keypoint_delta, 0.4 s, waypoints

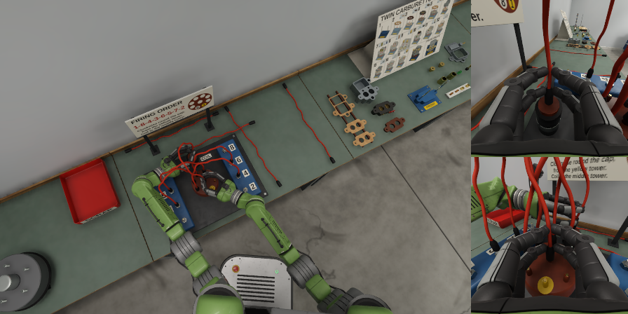R -102 1192 307, -85 16 50, 51 0 86, 0, tips 18 -5 145, 18 8 147, -18 13 146, -18 -11 146. L -163 1195 429, 73 17 66, 67 0 -74, 3, tips 18 10 148, 18 -10 148, -18 -12 146, -18 11 146. Base. Camera 1354, 3 95 32, 100 -3 0

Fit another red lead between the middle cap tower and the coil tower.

R501518501500504497500504497t501533475i500450456m500453463r500547462 L498517499499500502505500496t501461471i500552454m500548461r500453462 B500500500
